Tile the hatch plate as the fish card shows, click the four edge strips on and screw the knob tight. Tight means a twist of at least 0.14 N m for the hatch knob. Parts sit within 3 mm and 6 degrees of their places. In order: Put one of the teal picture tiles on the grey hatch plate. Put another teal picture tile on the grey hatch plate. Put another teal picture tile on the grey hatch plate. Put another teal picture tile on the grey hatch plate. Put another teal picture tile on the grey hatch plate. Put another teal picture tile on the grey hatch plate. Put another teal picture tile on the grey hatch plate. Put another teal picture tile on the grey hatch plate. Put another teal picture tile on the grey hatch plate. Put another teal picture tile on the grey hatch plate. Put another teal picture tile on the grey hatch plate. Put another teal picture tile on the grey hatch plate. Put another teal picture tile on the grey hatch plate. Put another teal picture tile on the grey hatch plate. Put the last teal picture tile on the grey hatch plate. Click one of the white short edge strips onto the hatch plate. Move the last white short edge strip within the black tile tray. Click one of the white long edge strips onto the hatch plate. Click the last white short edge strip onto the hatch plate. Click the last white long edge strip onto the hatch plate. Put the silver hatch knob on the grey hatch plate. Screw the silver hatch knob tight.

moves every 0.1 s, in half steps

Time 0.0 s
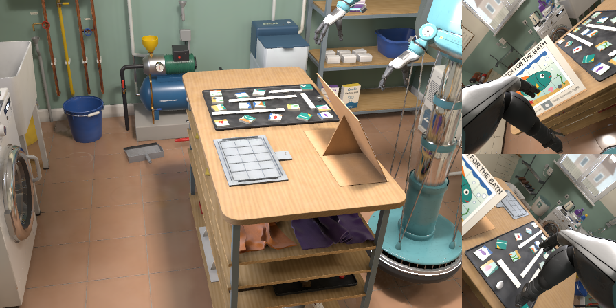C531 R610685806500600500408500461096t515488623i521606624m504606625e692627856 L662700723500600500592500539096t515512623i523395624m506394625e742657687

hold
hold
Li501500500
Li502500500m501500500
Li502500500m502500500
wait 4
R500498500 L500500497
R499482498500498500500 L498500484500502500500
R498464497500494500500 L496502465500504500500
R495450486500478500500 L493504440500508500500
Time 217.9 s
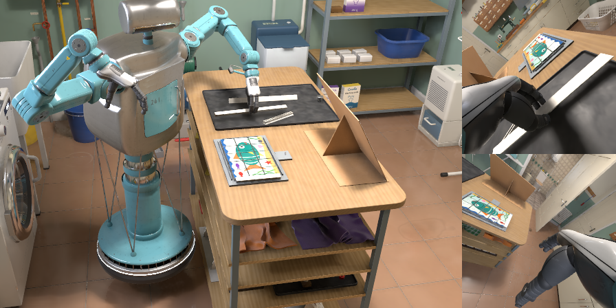C531 R421672603500600500598500480096t515488623i521606624m504606625e349675609 L525750763500600501471499596020t515469624i524435625m506435625e485675843

L531488402498458501500
L533488400500456500500
L534490402499454498500
L532492406499454498500
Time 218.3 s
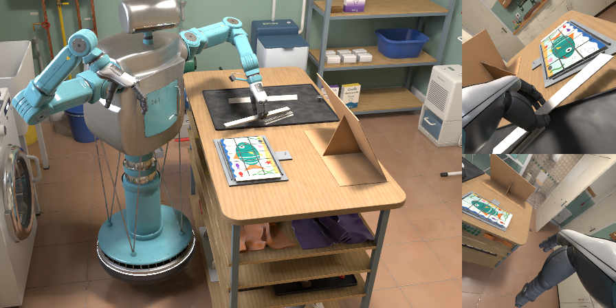C531 R422672603500600500598500480096t515488623i521606624m504606625e349675609 L532748743499600501444498583020t515469624i524435625m506435625e503686832

L530494407499454498500
L528498411499456498500e574544402
L527498412499456498500
L523498415502456499500
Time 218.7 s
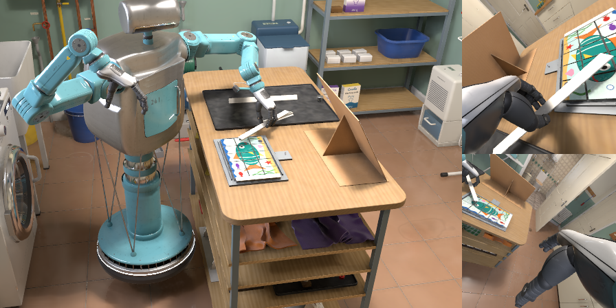C531 R422672603500600500598500480096t515488623i521606624m504606625e349675609 L538747724499600500421500561020t515469624i524435625m506435625e518695813

L520500417502454499500
L517500420500456500500
L515502421499456498500
L512504423500456497500
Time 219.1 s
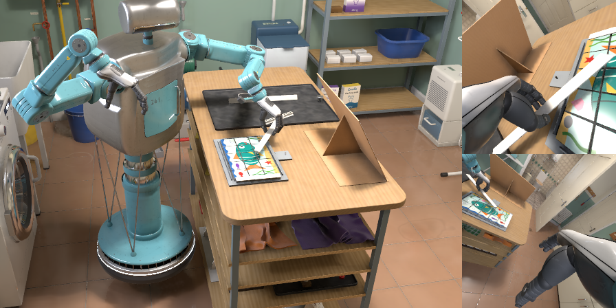C531 R422672603500600500598500480096t515488623i521606624m504606625e349675609 L542747707499600500405499532020t515469624i524435625m506435625e526702788

L509504426502456499500e508512384
L506504425500456500500e499508386
L503506425500456500500e490508387
L499510433502460499500
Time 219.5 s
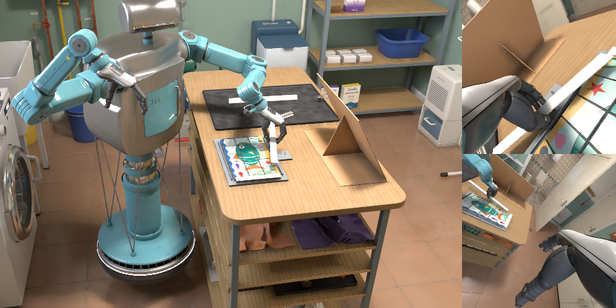C531 R422672603500600500598500480096t515488623i521606624m504606625e349675609 L543748691499600500400499501020t515469624i524435625m506435625e526705764

L498510444500468497500
L497512460499476498500
L498512474499484498500
L499510486500492500500
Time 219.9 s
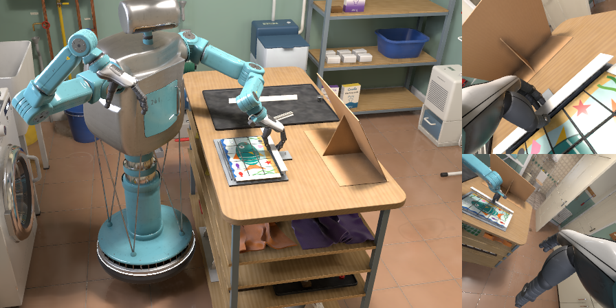C531 R422672603500600500598500480096t515488623i521606624m504606625e349675609 L543751682500600500402500481020t515469624i524435625m506435625e522706750

hold
L500502500
L498500501499500498500
L500500500
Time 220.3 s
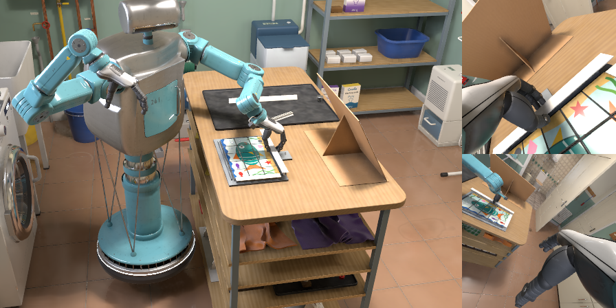C531 R422672603500600500598500480096t515488623i521606624m504606625e349675609 L543751681500600500402500480020t515469624i524435625m506435625e522707749

hold
hold
L498504501
L497506502500502497500
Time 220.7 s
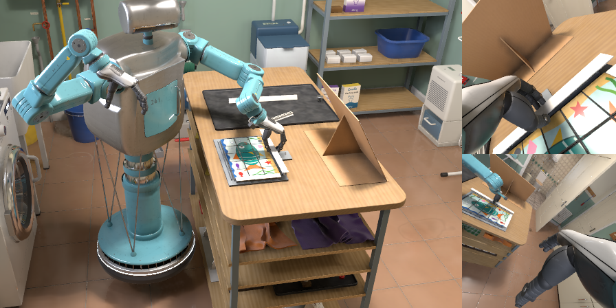C531 R422672603500600500598500480096t515488623i521606624m504606625e349675609 L543752681500600500402500480020t515469624i524435625m506435625e521707750

L497508502
hold
L500504500
hold
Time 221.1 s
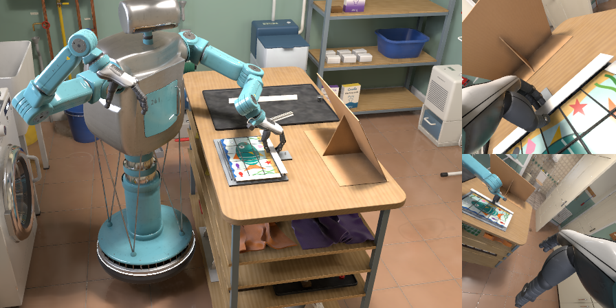C531 R422672603500600500598500480096t515488623i521606624m504606625e349675609 L542753682501600500402501481020t515469624i524435625m506435625e521708750

hold
hold
L500506500500500497500m500505498
L500510500t500492498
L500508500
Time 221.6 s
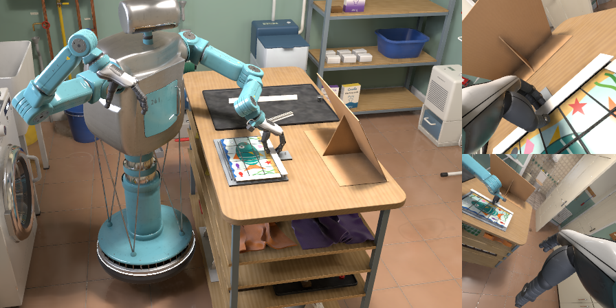C531 R422672603500600500598500480096t515488623i521606624m504606625e349675609 L542754682503600500402503481020t515469624i524435625m507435625e521708750

L500504500499500498500
hold
hold
Lt500494499i499504499m500504499
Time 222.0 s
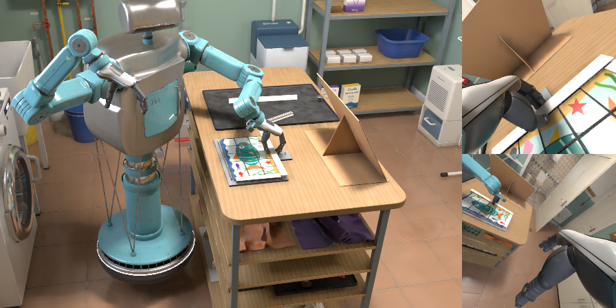C531 R421672603500600500598500480096t515488623i521606624m504606625e349675609 L542754682503600500402503481020t515469624i524435625m507435625e521708750

L500504500t500498500i500501500m500501500
L500506500t500501500i500499500m500499500
Lt500501500i500499500m500499500
L498504501t500502500i500498500m500498500
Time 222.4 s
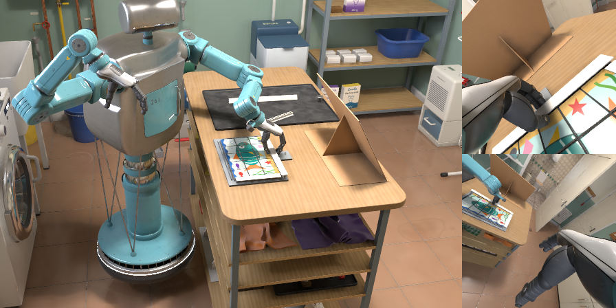C531 R421672603500600500598500480096t515488623i521606624m504606625e349675609 L543754682503600500402503481022t515470624i524433626m507433626e521708750

L500498500t500503500i500498500m500498500
L500490500t500504500m500498499
L500484500t500504500
hold
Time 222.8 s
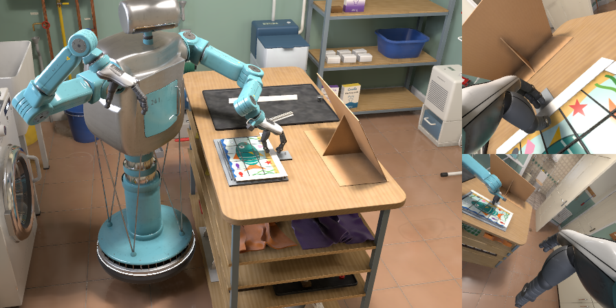C531 R422672603500600500598500480096t515488623i521606624m504606625e349675609 L542752682503600500402503481027t515473624i524431626m507431625e521708750

hold
Lt500501501m500500501
hold
hold
L501498502501500504500t500495500i500506500m499505500
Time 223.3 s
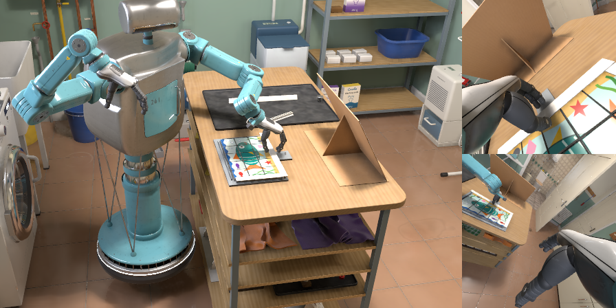C531 R422672603500600500598500480096t515488623i521606624m504606625e349675609 L543752682503600500402503481029t515475625i524431626m507431626e521708750

L503496500500500507500t500489500i500512500m499511500
L504498499t500497499i500501499m500502499
L502502499t501492498i499503498m500504498
Lt500496500i500504500m500505500
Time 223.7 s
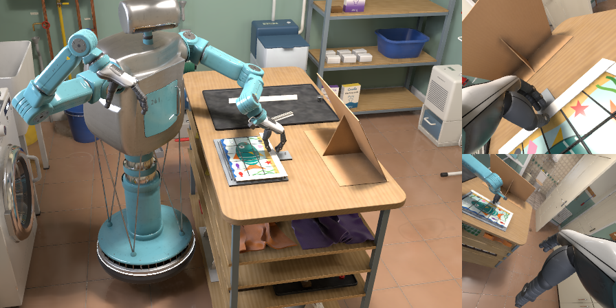C531 R422672603500600500598500480096t515488623i521606624m504606625e349675609 L543752682500600500402500481013t515466624i523438624m506438624e522707750

L500504500t500498501i500503501m500504501
Lt500498501i500503501m500504501
Lt500498499i500502499m500502499
L500502500t501493498i499504499m500504499
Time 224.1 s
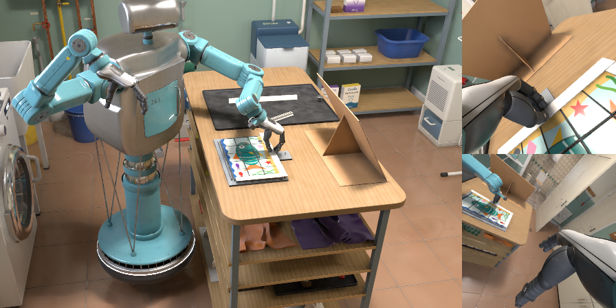C531 R422672603500600500598500480096t515488623i521606624m504606625e349675609 L543752682500600500402500481005t515463624i524443625m506443625e521708750

L500504500t500499500i500501500m500501500
L500508500
L500510500
hold
Lt500502500
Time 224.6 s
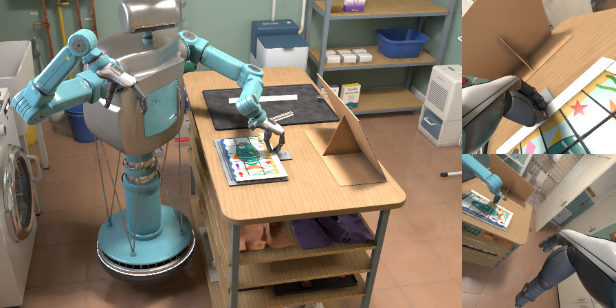C531 R421672603500600500598500480096t515488623i521606624m504606625e349675609 L543753682500600500402500481003t515462624i524443625m506444625e521708750

L500508500501500502500
Lm500499500
Lt500502501
L498510501
L498516501
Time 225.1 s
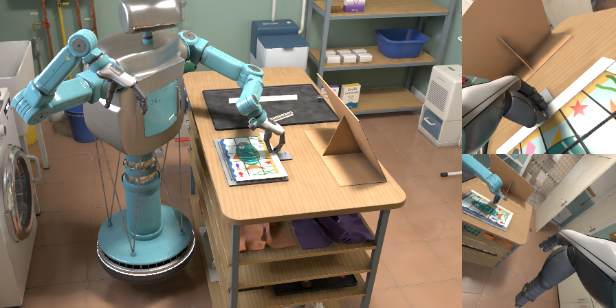C531 R421672603500600500598500480096t515488623i521606624m504606625e349675609 L543753682500600500402500481004t515462624i524444625m506443625e521708750

L498522501
L498526501t500503501i501499500
L498530501
L498532501e497506500
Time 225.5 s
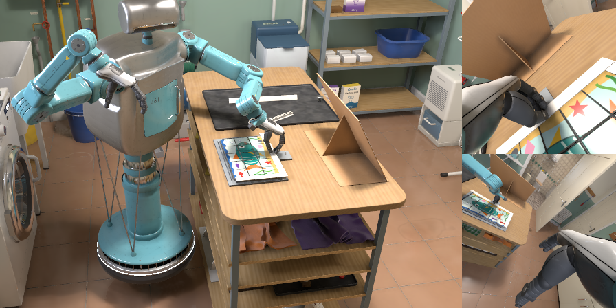C531 R421672603500600500598500480096t515488623i521606624m504606625e349675609 L543753681500600499402500481003t515462624i524443625m506443625e521708750

L498532501t500504501
Li500499501
L498534501t501505502
hold
Lm501500501
Lt502506502
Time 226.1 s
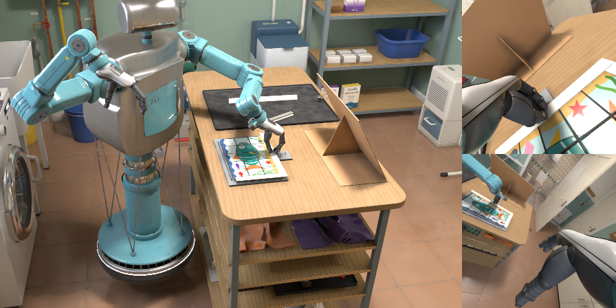C531 R421672604500600500598500480096t515488623i521606624m504606625e349675609 L543753681501600499402500481003t514462624i524444625m507443625e521708750

hold
L500534503t502509502i501496501m500497501
L500526503t503516501i501489500m500490500
L498518504t503522501i501483500m500484500
L498506501t503524501i501482500m500484500
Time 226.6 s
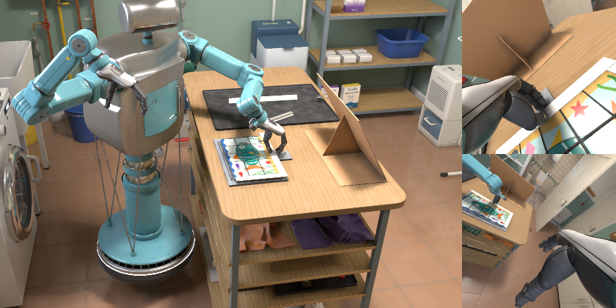C531 R422672603500600500598500481096t515488623i521606624m504606625e349675609 L544754682500600500402500481021t516468623i525431625m507432625e521708750

L494494499t502523501i499495500m500494500
L497478500t500506500i499502500m500501500
L500472503t498494500i499505500m500504500
L509476518500508500500t498491500i500503500
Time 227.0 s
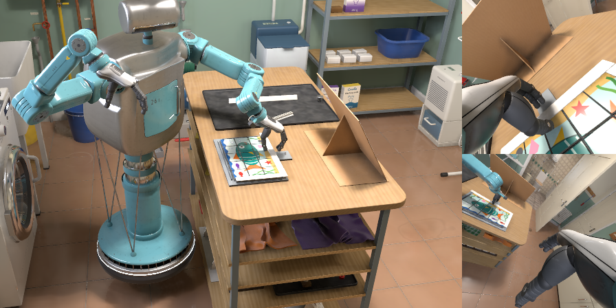C531 R421671603500600500598500480096t515488623i521606624m504606625e349675609 L543751682500600500402500481037t516482624i524431625m507430625e522706750

L519480538500518500500t499493500
L526486565499530498500
L529490586499538498500t500498500e525484619
L526494598502540499500e517480635
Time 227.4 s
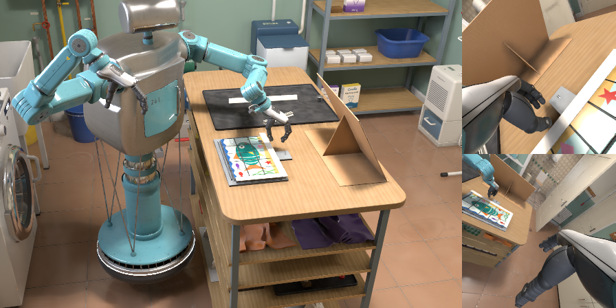C531 R422672603500600500598500481096t515488623i521606624m504606625e349675609 L548747697501600500400501504028t515475624i524432625m507432625e526704768

L523496600500542500500e502478639
L521498602500542500500
L520500603500542500500
L517502602500542500500
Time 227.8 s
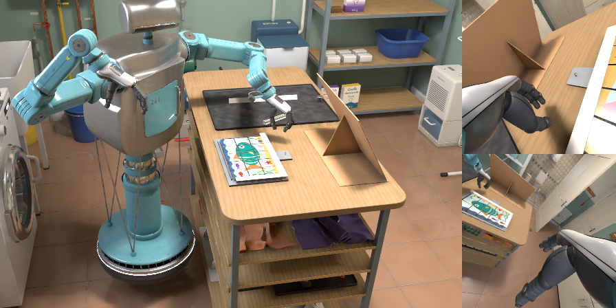C531 R421672603500600500598500481096t515488623i521606624m504606625e349675609 L552747718502600500406502534028t515475624i524432625m507432625e524700797

L514502605500542500500
L512502606500542500500
L509506608500542500500
L505510609498542501500
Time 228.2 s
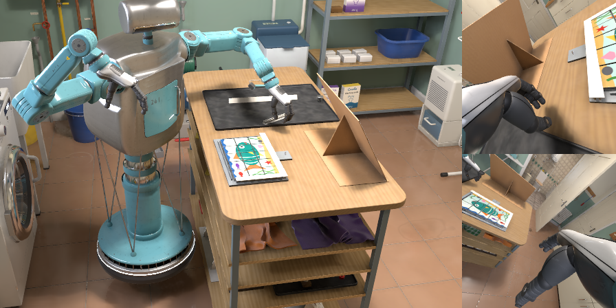C531 R422672603500600500598500481096t515488623i521606624m504606625e349675609 L555748740502600499421502561028t515475624i524432625m507432625e512692822

L503510608498542501500
L504512595500536500500
L503514578500528500500
L502516553500520500500
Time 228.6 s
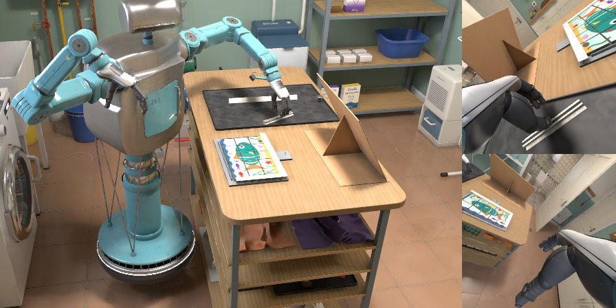C531 R421672603500600500598500480096t515488623i521606624m504606625e349675609 L555750759502600498437502578028t515475624i524432625m507432625e500684834

L500516533500512500500
L499510516500506500500
hold
hold
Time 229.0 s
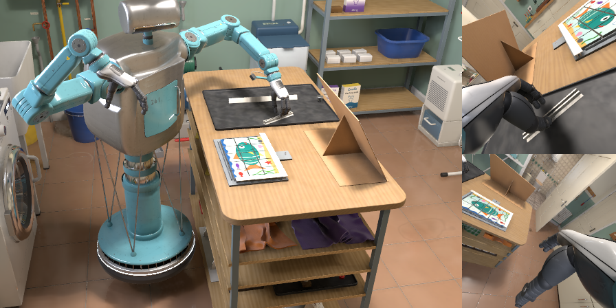C531 R422672603500600500598500480096t515488623i521606624m504606625e349675609 L555752762502600498440503580028t515475624i524432625m507432625e498682836

hold
L498510501499500498500t500494500i500505500m500505500
L497520502496500498500t500489500i500511500m500511500
L497524502t500496499i500502500m500501500
